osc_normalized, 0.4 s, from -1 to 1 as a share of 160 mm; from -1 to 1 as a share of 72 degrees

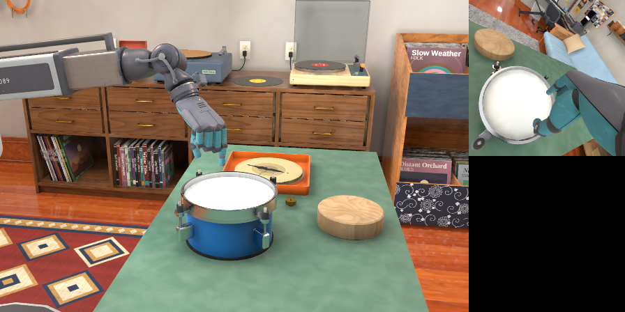R 656 -322 204, -2 0 -100, 55 -83 -1, 35, tips 15 11 122, 15 85 123, 6 37 87, -9 31 78, -18 32 70. Base. Camera 449 -1343 592, 24 91 -35, 97 -25 0

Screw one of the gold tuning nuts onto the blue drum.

[0.504, 0.378, -0.115, 0.004, -0.005, 0.218, 0.50, 0.000, 0.030, 0.002, 0.001, -0.040, 0.001, 0.000, 0.000, 0.000, 0.000, 0.000, 0.000, 0.000, 0.000, 0.000, 0.000, 0.000, 0.000]
